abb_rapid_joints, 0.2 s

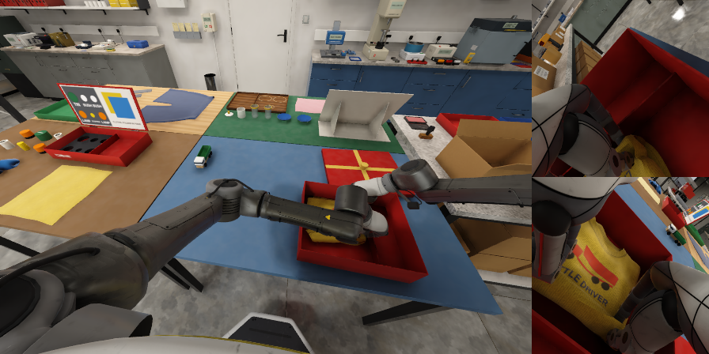R joints 79 68 -119 91 -16 28 66, 595 -276 40, 15 -1 -99, 3 100 0, 1, tips 16 37 134, 17 60 135, 7 48 74, -11 44 68. L joints 61 4 -78 95 41 -58 10, 468 -280 41, 20 -1 -98, 3 100 -1, 0, tips 17 -38 133, 17 -62 136, 7 -47 75, -11 -45 66. Torso joints 746. Base. Head 9 46. Camera 136 9 626, 69 11 -72, 15 -99 0
T_ROB_R: MoveAbsJ [78.8,68.4,-119.1,91.1,-16.4,28.1,65.7], vmax, fine, tool0;
T_ROB_R: g_MoveTo 0.7;
T_ROB_R: Set_thumb [16.4,37.4,134.0];
T_ROB_R: Set_index [17.4,60.4,135.3];
T_ROB_R: Set_middle [7.1,48.3,74.4];
T_ROB_R: Set_ring [-10.5,44.0,67.6];
T_ROB_L: MoveAbsJ [61.0,3.6,-78.0,95.4,41.0,-57.5,9.6], vmax, fine, tool0;
T_ROB_L: g_MoveTo 0.3;
T_ROB_L: Set_thumb [16.6,-38.1,133.5];
T_ROB_L: Set_index [17.1,-61.9,135.9];
T_ROB_L: Set_middle [6.9,-47.1,74.9];
T_ROB_L: Set_ring [-10.6,-45.3,65.9];
Set_torso [746.0];
Set_base [0.0,0.0,0.0];
Set_head [8.5,45.8];

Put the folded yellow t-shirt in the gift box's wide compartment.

T_ROB_R: g_MoveTo 14.7;
T_ROB_R: Set_thumb [14.9,29.8,134.1];
T_ROB_R: Set_index [15.8,72.8,136.1];
T_ROB_R: Set_middle [7.1,46.9,79.8];
T_ROB_R: Set_ring [-10.6,43.6,71.4];
T_ROB_L: g_MoveTo 14.7;
T_ROB_L: Set_thumb [14.8,-29.9,134.1];
T_ROB_L: Set_index [15.4,-73.6,135.6];
T_ROB_L: Set_middle [6.9,-47.5,76.6];
T_ROB_L: Set_ring [-10.6,-43.3,71.1];
Set_base [0.1,0.1,0.0];
